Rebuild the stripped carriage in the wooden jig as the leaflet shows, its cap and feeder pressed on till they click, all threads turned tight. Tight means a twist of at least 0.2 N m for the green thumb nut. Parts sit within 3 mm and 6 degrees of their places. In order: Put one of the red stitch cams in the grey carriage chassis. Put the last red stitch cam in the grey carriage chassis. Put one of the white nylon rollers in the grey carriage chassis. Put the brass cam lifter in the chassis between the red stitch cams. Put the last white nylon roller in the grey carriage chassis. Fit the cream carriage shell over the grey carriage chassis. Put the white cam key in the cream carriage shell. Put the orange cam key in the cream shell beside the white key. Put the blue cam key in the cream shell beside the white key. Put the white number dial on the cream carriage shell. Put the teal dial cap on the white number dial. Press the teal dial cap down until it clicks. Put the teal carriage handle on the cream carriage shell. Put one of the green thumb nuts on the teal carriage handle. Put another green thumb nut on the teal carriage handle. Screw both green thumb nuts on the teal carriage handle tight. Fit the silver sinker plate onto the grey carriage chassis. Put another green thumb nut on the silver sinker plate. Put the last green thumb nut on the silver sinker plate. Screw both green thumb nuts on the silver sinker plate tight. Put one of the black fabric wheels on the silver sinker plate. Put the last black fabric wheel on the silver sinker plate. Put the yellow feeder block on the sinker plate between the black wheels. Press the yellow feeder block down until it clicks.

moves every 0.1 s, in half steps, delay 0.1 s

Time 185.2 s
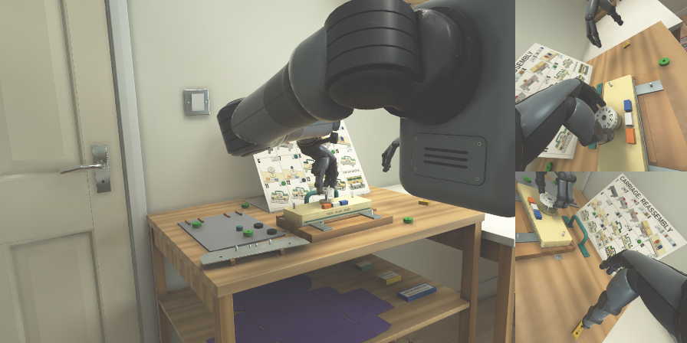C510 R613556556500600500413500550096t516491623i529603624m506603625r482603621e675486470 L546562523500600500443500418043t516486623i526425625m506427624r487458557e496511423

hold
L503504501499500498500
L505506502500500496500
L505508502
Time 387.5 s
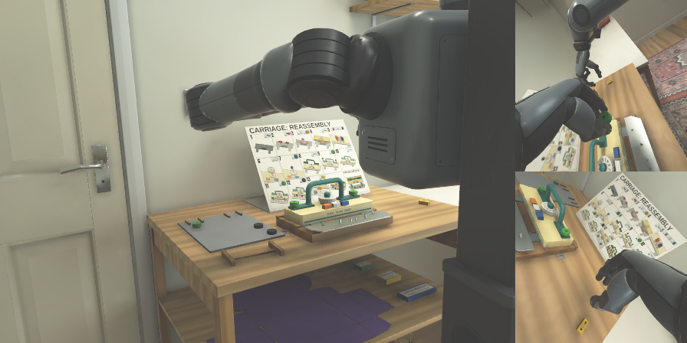C510 R615556554500600500414500552032t517523624i526570625m506571625r487540566e688518471 L576536512500600500427500432017t517475624i525439625m506444625r486458556e476503460

L501606497
L497606499
L499596498502502499500t500489498i499507498m500504498
L501582497t501488498
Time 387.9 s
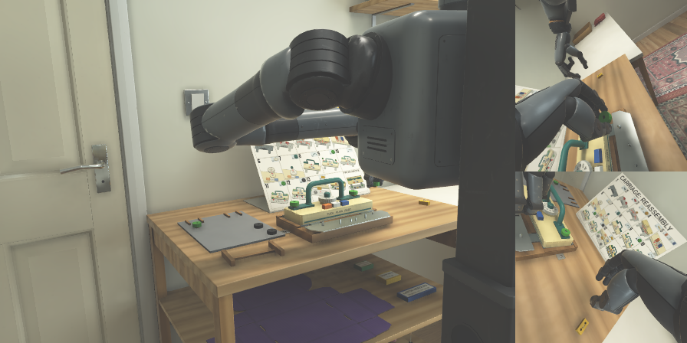C510 R615556554500600500414500552032t517523624i526570625m506571625r487540566e688517471 L577558511500600499427500432017t517475624i525439625m506444625r486458556e477514458

L500564500m500505498
L498548501t501489498m500504498
L500526500t501491498i500506498m500503499
hold
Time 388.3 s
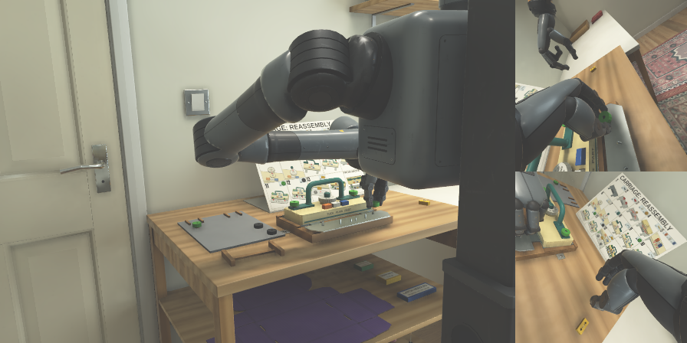C510 R615556554500600500414500552032t517523624i526570625m506571625r487540566e688517471 L577570511500600500426500432017t516475624i525439625m506444625r486458556e479521455

hold
Lr500500501
L498502501
L497504508
L496508513
